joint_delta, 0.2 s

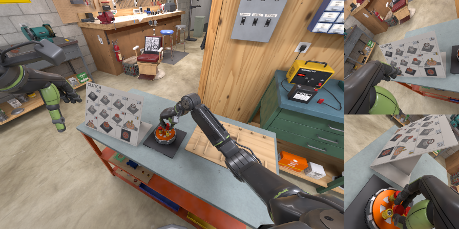R joints 42 17 -27 86 47 -81 -19, 563 -99 142, 0 0 -100, 66 75 0, 15, tips 15 32 124, 24 61 126, 6 63 125, -10 43 56, -22 42 51. L joints 103 53 -66 122 81 -101 65, 424 194 426, 0 -1 -100, -100 0 0, 96, tips 15 12 123, 21 -106 124, 4 -106 125, -13 -107 122, -28 -104 102. Torso joints 461. Base. Camera 105 -18 657, 72 -17 -67, -22 -97 0

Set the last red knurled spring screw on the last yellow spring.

R498502501501501500499485t501507498i499495498m500497499r500500500l500500500
